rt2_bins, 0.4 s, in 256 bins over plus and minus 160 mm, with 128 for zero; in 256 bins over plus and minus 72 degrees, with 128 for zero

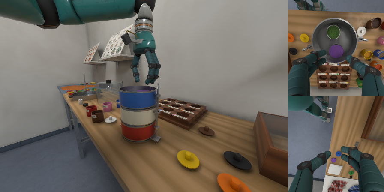R 290 -296 283, -1 0 -100, 97 24 -1, 24, tips 0 -21 145, 12 20 146, -12 20 147. L 420 325 204, -1 1 -100, 2 100 1, 50, tips 0 34 146, 12 -33 147, -12 -34 147. Base. Head 46 14. Camera 173 67 230, 68 70 -25, 72 -70 0

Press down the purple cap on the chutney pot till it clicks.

0 128 128 128 128 128 128 206 128 128 128 128 128 128 128 128 128 129 128 115 129 129 128 207 128 117 128 128 138 128 128 139 128 128 128 128 128 128
